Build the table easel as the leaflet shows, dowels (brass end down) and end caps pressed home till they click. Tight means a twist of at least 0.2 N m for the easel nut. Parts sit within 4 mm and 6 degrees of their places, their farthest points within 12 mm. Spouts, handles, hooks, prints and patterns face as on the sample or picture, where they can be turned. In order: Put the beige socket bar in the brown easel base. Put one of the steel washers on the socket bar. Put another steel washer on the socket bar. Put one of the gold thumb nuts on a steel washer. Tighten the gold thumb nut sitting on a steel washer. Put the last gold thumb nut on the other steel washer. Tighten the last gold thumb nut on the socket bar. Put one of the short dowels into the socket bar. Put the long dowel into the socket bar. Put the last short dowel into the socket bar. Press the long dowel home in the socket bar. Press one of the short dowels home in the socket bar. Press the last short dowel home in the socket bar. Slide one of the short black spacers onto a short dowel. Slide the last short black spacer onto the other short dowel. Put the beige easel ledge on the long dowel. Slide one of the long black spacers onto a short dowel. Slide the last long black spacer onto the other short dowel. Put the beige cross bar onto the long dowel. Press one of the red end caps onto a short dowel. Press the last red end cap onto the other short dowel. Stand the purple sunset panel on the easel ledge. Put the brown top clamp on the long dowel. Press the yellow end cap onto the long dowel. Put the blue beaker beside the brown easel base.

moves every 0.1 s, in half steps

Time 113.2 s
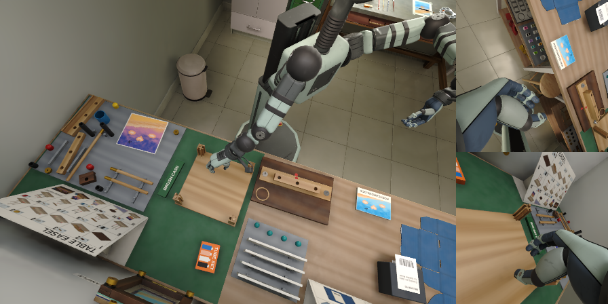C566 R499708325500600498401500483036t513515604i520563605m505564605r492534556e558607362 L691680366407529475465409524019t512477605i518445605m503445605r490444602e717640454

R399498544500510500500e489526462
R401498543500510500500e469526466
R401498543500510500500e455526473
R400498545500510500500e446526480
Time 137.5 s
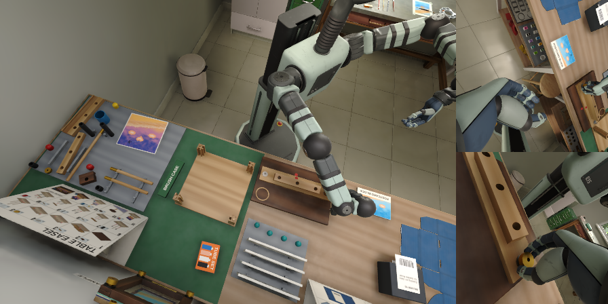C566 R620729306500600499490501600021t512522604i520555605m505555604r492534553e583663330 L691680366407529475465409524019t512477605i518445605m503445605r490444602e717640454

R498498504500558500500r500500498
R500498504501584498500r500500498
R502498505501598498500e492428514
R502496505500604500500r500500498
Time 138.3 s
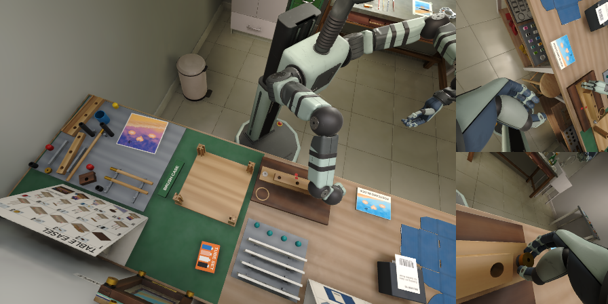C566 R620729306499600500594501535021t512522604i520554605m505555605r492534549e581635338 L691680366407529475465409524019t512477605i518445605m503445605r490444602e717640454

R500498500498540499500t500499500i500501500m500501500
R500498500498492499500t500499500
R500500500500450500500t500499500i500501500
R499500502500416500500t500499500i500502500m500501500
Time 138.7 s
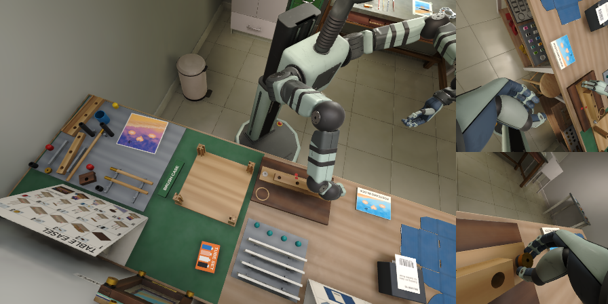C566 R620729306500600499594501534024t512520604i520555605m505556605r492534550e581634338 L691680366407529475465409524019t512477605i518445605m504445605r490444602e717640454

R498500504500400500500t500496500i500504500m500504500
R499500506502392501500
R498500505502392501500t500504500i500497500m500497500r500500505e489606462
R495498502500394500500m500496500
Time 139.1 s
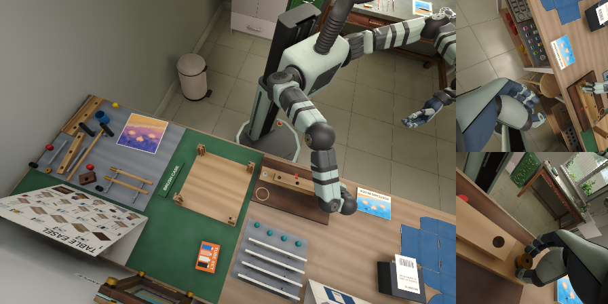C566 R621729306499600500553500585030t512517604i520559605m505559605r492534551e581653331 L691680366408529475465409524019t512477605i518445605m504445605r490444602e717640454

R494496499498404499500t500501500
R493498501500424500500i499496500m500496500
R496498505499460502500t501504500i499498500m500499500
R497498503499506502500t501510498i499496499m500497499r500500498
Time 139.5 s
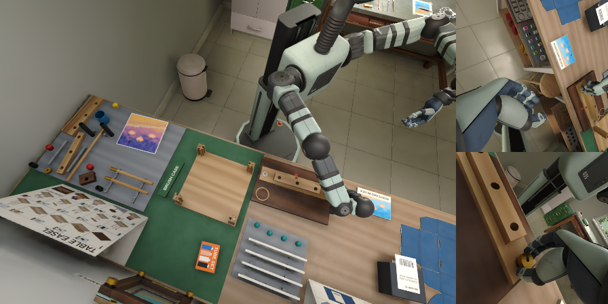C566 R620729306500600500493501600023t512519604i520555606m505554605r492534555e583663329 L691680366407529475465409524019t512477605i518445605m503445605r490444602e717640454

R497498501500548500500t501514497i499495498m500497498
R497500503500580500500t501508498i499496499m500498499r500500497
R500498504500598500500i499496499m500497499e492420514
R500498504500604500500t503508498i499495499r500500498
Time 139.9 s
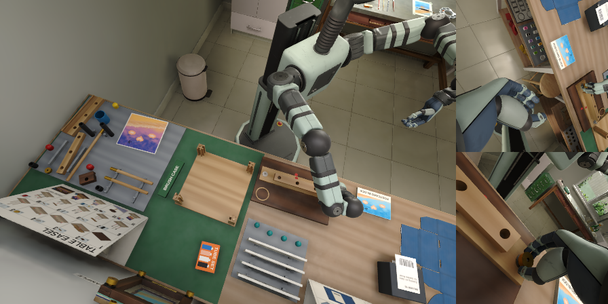C566 R620729306500600500533500594020t511523604i520555605m505554604r492534553e580653330 L691680366407529475465409524019t512477605i518445605m503445605r490444602e717640454

R498498504498608499500t504510498m500497499r500500498
R497496501498610499500r500500498
R497498501500602500500t503507498i500498499m500499499r500500499
R497498503500580500500t500501500i500499500m500499500r500500501
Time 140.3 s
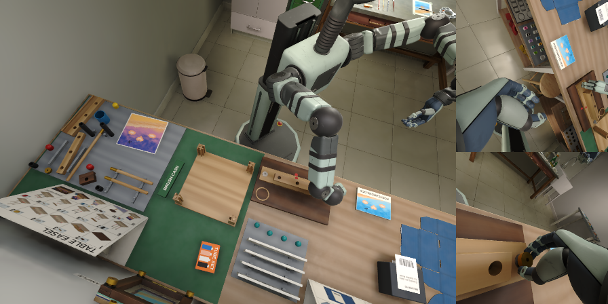C566 R621729305500600500593500537019t511522604i520555605m505553604r492534551e581635338 L691680366407529475465409524019t512477605i518445605m503445605r490444602e717640454

R497498503500546500500t500499500i500501500m500501500
R498498504500498500500t500499500
R499498502500454500500t500499500i500501500m500501500
R499500502500420500500t500498500i500501500m500501500
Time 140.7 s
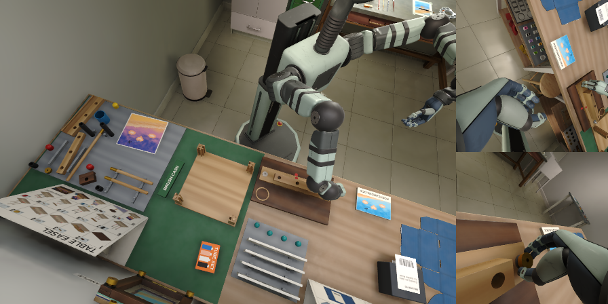C566 R620728306500600500595500532022t510520604i520556605m505555605r492534552e581634338 L691680366407529475465409524019t512477605i518445605m503445605r490444602e717640454

R498500504500400500500t500495500i500504500m500504500
R499500506500392500500t501495500i500505500m500507500r500500502
R499500506500392500500t503504501i500496500m500501501r500500504
R495500502499394502500i500495500m500501501e495602472
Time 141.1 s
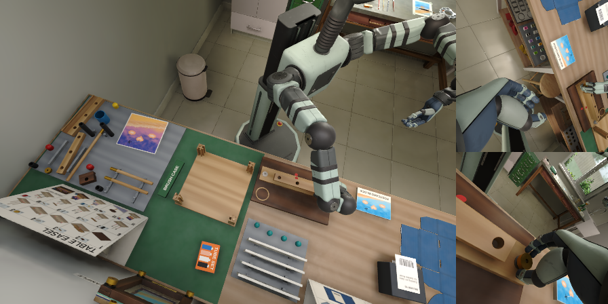C566 R621729307500600500546500589030t511517604i520559606m506560605r492534553e581652331 L691680366408529475465409524019t512477605i518445605m503445605r490444602e717640454

R492498498499404502500t502506500m500501500
R495496502500422500500i500499499m500499499
R497496503500454500500t500506498i499496499m500497499r500500499
R498498504500502500500t500508498i499495499m500495499r500500497
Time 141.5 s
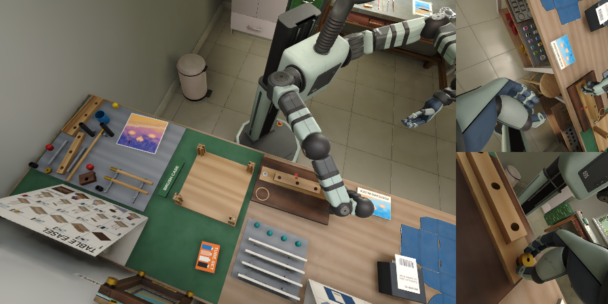C566 R620729306500600499492501600023t513521605i520556605m505559605r492534556e583663329 L691680366407529475465409524019t512477605i518445605m503445605r490444602e717640454

R498498504499546502500t499508498
R500498504500578500500t499506499i500496499
R502498505500596500500t500508499i500495499m500498500r500500498e491428511
R502498505500604500500r500500498
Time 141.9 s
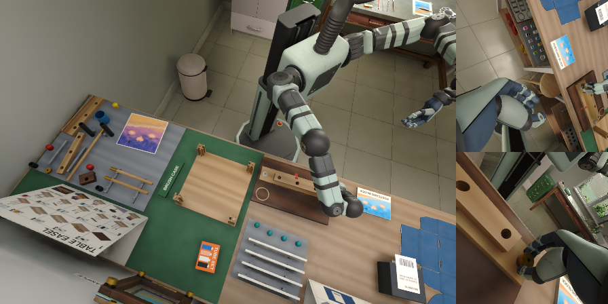C566 R620729306499600500540500592021t512522605i520554605m506556604r492534553e580654330 L690680366408529475465409524019t512477605i518445605m504445605r490444602e717640454

R501498503498608499500t501510498m500497500r500500498
R502498501499608497500t502511497i499495499m499496499r500500498
R501498498499600497500t502508498i499497499m500498499
R500498500498582499500t500502500i500499500m500500499r500500501
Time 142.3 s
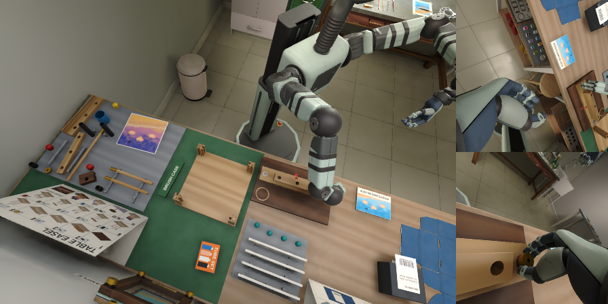C566 R620729306500600500592500538020t512522605i521554606m505556605r492534550e581636338 L691680366407529475465409524019t512477605i518445605m503445605r490444602e717640454

R500498500498550499500t500499500i500501500m500501500
R500498500500502500500m500501500
R500500500500458500500t500499500i500501500m500501500
R500500500500422500500t500499500i500501500m500502500
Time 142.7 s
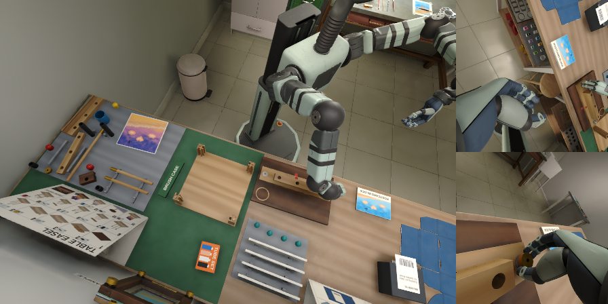C566 R620729306500600499595501531023t512520605i521555606m505557605r492534552e581634339 L691680366407529475465409524019t512477605i518445605m503445605r490444602e717640454

R501498503500402500500t499496500i500504500m500504500
R499500506500392500500t500495499i500507499m500506500r500500501
R498500505502392501500t501505500i499496500m500498501r500500504
R495500502500394500500t501507500i499494500e490604469
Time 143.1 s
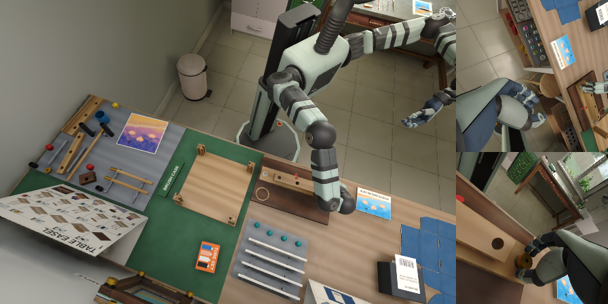C566 R621729307500600500548500588031t512517605i521559605m505561605r492534553e581652331 L691680366407529475465409524019t512477605i518445605m504445605r490444602e717640454

R492498498498400499500t501502500i499495500
R494496504500420500500i500498500m500495500
R496496505501450503500t500504499i500496499m500498499
R498498504499496502500t501510498i499494498m500497498r500500499
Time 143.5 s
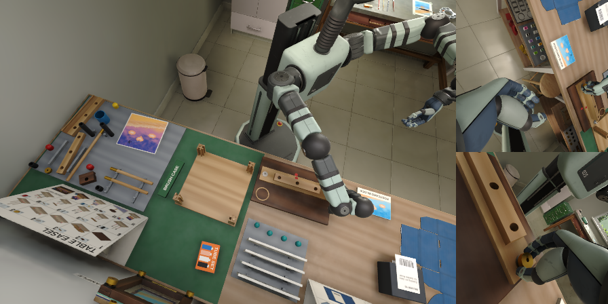C566 R620729306500600500493500600023t512520605i520555606m505555606r492534555e583663329 L691680366407529475465409524019t512477605i518445605m503445605r490444602e717640454

R497500501499540502500t501514497i499492498m500496498r500500497
R497500501500576500500t501514497i499492498
R500498504500596500500t502509498i499493498m500498499e489430510
R500498504501604498500m500497499r500500498
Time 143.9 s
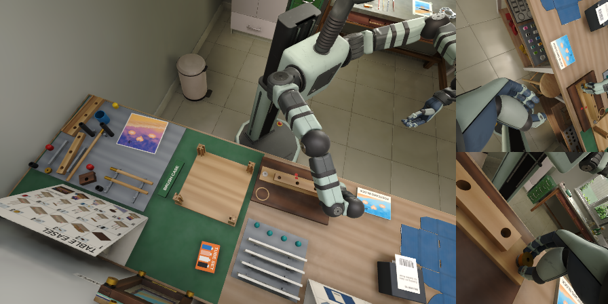C566 R620729306500600500529500596019t510523604i521555606m506555605r492534553e580655330 L691680366407529475465409524019t512477605i518445605m503445605r490444602e717640454

R499498502498608499500t504511497i498493498r500500498
R499498502498608499500t505510498i498494499r500500498
R500498500498602499500t503507499i499496499m500498500
R499498502498582499500t501502500i500498500m500499500r500500501e494446528
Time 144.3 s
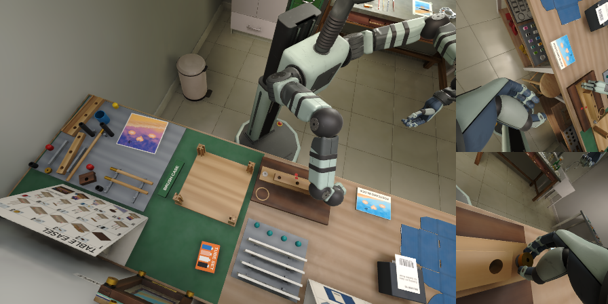C566 R620729306500600500588501548019t511523604i520554606m506554604r492534551e581636338 L691680366407529475465409524019t512477605i518445605m504445605r490444602e717640454

R497498501498560499500t499500500i501500500m500501500
R497498501500532500500t499499500
Rt500499500i500501500m500501500
Rt500498500m500501500
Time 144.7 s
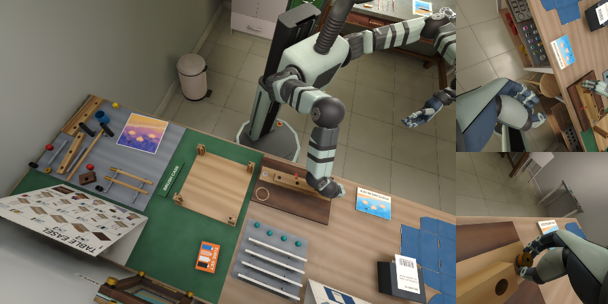C566 R620729306499600500599501513022t510521605i521556606m506556605r492534552e580630341 L691680366407529475465409524019t512477605i518445605m503445605r490444602e717640454

Rt501496500i499503499m500503500
Rt501495500i499508499m500506500r500500501
Rt502496500i499507499m500505500r500500502
R501500503t502498500i500504500r500500503
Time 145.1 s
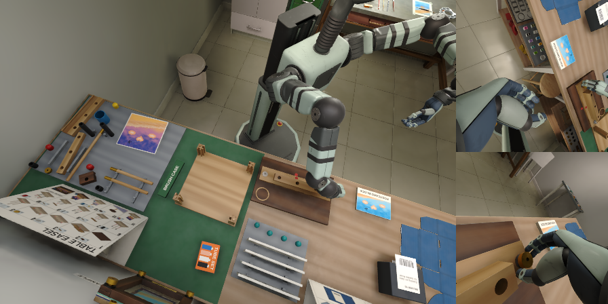C566 R620729306499600499599501513030t510517605i520560605m506560605r492534552e580630341 L691680366407529475465409524019t512477605i518445605m503445605r490444602e717640454

R502500501
Ri500499500
hold
hold
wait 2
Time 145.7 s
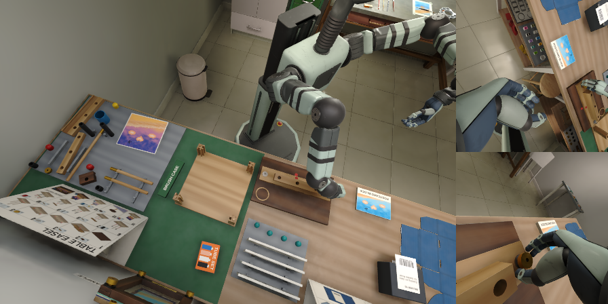C566 R621729305499600499599501513033t512516605i520562605m506562605r492534555e581631341 L691680366407529475465409524019t512477605i518445605m504445605r490444602e717640454

R497500503501490498500
R496500505501474498500
R498500504499446497500
R499498502498424499500
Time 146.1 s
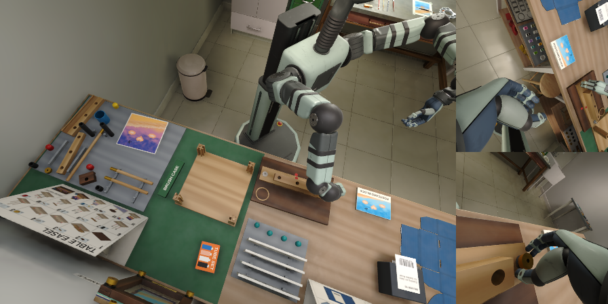C566 R620729306501600499592499540033t512516605i520562605m506562605r492534555e580634338 L691680366407529475465409524019t512477605i518445605m503445605r490444602e717640454

R499500502500414500500
R498500504500412500500
R498500505500412500500
R496498505499412502500t500502500i500499500m500499500
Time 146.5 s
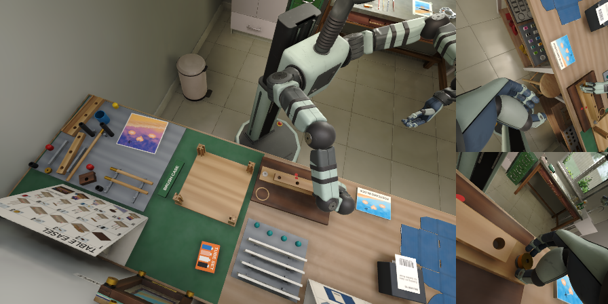C566 R621729306501600500549500587033t512516605i520562605m506562605r492534555e581648332 L691680366407529475465409524019t512477605i518445605m504445605r490444602e717640454

R495498502499412502500t500505500i500495500m500495500
R496498500500416500500t500505500i500492500m500492500
R495498502500430500500t500505500i500495500m500495500
R496498505500450500500t500505500i500495500m500495500
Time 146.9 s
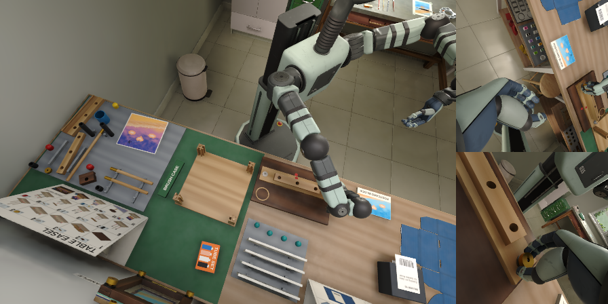C566 R620729306501600500496500600023t512520605i520556605m506556605r492534555e581663329 L691680366407529475465409524019t512477605i518445605m503445605r490444602e717640454

R498498505499492502500t500502500i499500500m499500500
R500498504499534502500t501507498i499498499m499498499r500500499
R499500502500570500500t501512496i499496498m500496498r500500498
R500500504500590500500t501511497i500496499e488432508
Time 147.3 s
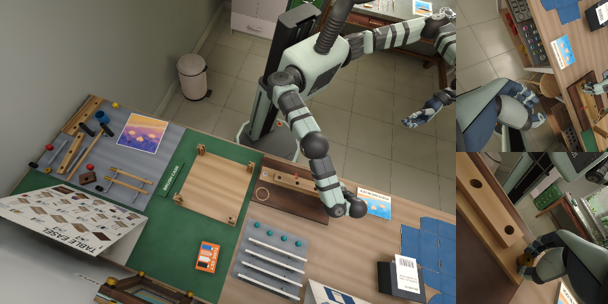C566 R620729306500600500526500597020t512522604i520555605m505555605r492534554e580661329 L691680366407529475465409524019t512477605i518445605m503445605r490444602e717640454

R500498504501602498500t501508498r500500498
R500496504500606500500t501509498r500500498
R499496502500608500500r500500498
R500498500498606499500t502508498
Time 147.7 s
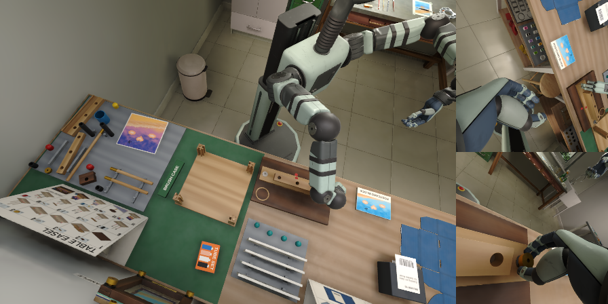C566 R620729306500600500586500551020t511522604i520554605m506555605r492534551e581641335 L691680366407529475465409524019t512477605i518445605m504445605r490444602e717640454

R498498499498588499500t501503500i500499500m500499500r500500501
R497498501498562499500t500499500i500501500m500500499
R499498502500516500500m500500499
R500498500500470500500t500498500i500501500m500500499
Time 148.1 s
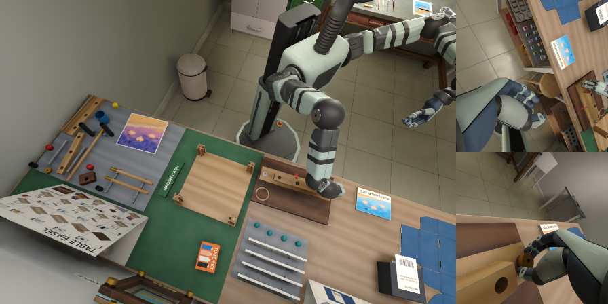C566 R620729306500600500597500522023t511520604i520555605m506556604r492534553e581632340 L691680366407529475465409524019t512477605i518445605m503445605r490444602e717640454

R500500500500430500500i500501500m500501500
R499500502500406500500t500497500i500503500m500503501
R500500504501396498500t500496500i500504500m500504501
R498500505500392500500t501502500i500499500m499500501r500500503
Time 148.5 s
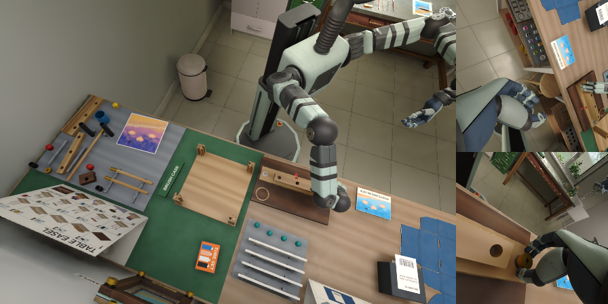C566 R621729306501600500562499579029t511517604i520558605m506559605r492534553e581645333 L691680366407529475465409524019t512477605i518445605m503445605r490444602e717640454

R496500505500392500500t501506500i500496500m499495500e489604466
R493498501497394501500t501506500m500495500
R493496501498414499500t500501500i500496500m500495500
R498496504500438500500t500504499i499499499m500500499
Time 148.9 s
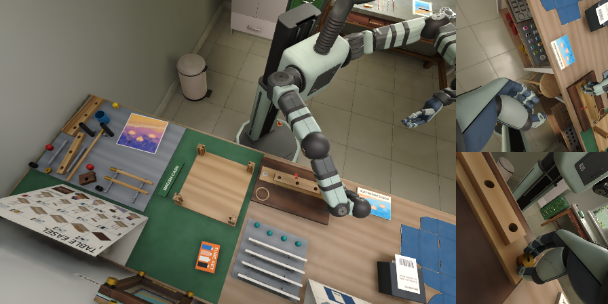C566 R620729306501600499498501600022t512520605i521555606m505555606r492534555e581661329 L691680366407529475465409524019t512477605i518445605m504445605r490444602e717640454

R498498504501484503500t501507498i499496499m500498498r500500498
R497500503499530502500t501512497i499495498m500496498
R497498503500568500500r500500497
R499498506500590500500t502511498i499494499m500495499e487440505
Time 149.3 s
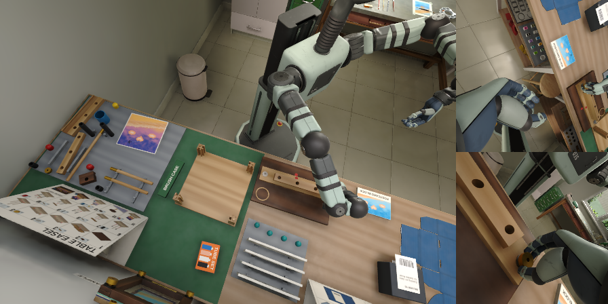C566 R620729306500600500524500597019t511522604i520554605m505554604r492534553e581660329 L691680366407529475465409524019t512477605i518445605m504445605r490444602e717640454

R500498504502602501500r500500498
R498498504500608500500r500500498
R499498502498608499500t504512497r500500498e499408535
R497498501498608499500t503511498i499496499m500497499
